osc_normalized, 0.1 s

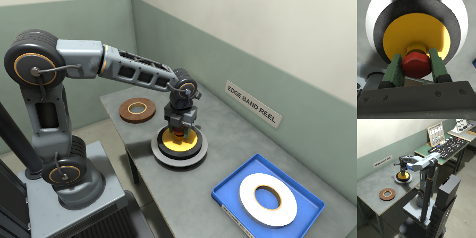R 420 -77 926, 0 0 -100, 54 -84 0, 45. Base. Camera 136 -482 1421, 42 62 -67, 84 -55 2

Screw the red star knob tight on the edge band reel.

[0.000, 0.000, 0.000, 0.000, 0.000, 0.000, -0.27, 0.000, 0.000, 0.000]
